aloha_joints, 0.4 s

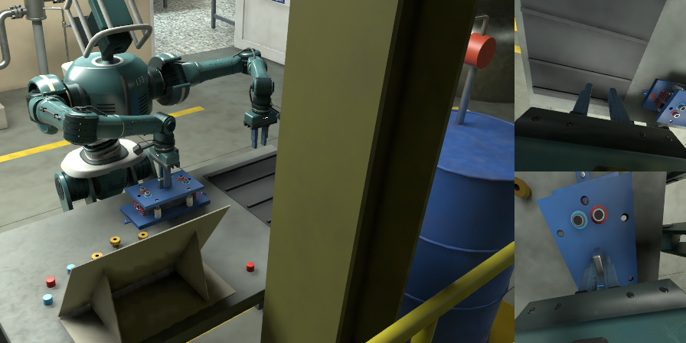R joints 101 5 -105 114 -85 73 17, 297 42 95, 1 0 -100, -100 0 -1, 12. L joints 127 83 -121 118 -83 93 34, 359 382 168, -1 0 -100, -1 -100 0, 30. Torso joints 412. Base. Camera 1640 -743 1041, -65 57 -50, 63 77 6
[2.215, 1.445, -2.111, 2.061, -1.452, 1.628, 0.588, 0.27, 1.769, 0.095, -1.829, 1.987, -1.489, 1.279, 0.288, 0.11, 0.412, 0.000, 0.000, 0.000]

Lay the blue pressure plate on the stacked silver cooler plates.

[2.216, 1.448, -2.111, 2.064, -1.453, 1.629, 0.589, 0.27, 1.740, 0.086, -1.860, 1.983, -1.529, 1.257, 0.300, 0.00, 0.412, 0.000, 0.000, 0.000]
